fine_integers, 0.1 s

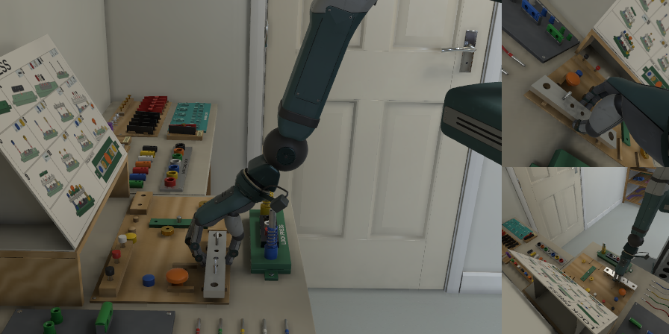R 222 553 23, 0 0 -100, 30 95 0, 28, tips 15 26 124, 24 68 125, 7 69 124. Base. Camera -652 759 558, 89 -27 -37, -28 -96 3
22173,55283,2303,4844,31025,69,2792,1513,2564,12388,2425,6806,12511,682,6906,12444,0,0,0

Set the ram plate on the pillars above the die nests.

22074,55211,4156,4848,31020,75,1302,1858,5765,11168,2190,5162,12031,515,5403,11948,19,0,0
